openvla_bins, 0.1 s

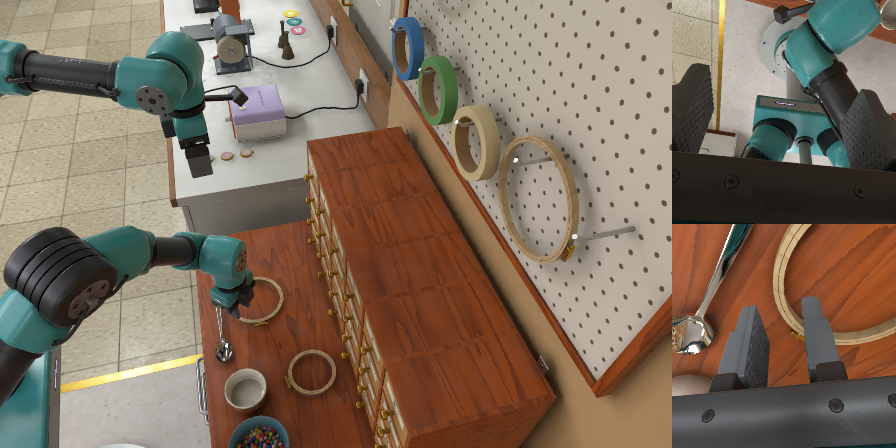R -235 197 1203, 0 68 74, 50 -64 58, 27. L -266 -136 967, 0 68 73, 33 69 -64, 94. Camera 1072, 1 -68 -73

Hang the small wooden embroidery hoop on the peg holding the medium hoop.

128 134 134 128 128 128 73 128 128 128 128 128 128 255
